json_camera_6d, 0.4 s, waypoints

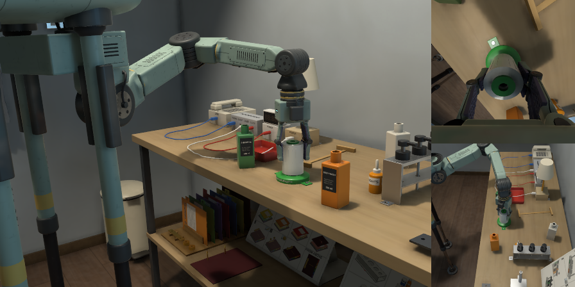R 210 26 1221, 5 97 25, 99 -8 10, 56. Camera 1166, -5 -97 -25
{"arm": {"position": [0.210, 0.026, 1.221], "rotation": [-0.116, -0.242, 0.963, 0.992, -0.075, 0.100], "gripper": 0.056}}

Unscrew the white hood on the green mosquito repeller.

{"arm": {"position": [0.210, 0.026, 1.222], "rotation": [-0.453, -0.201, 0.868, 0.890, -0.155, 0.429], "gripper": 0.047}}
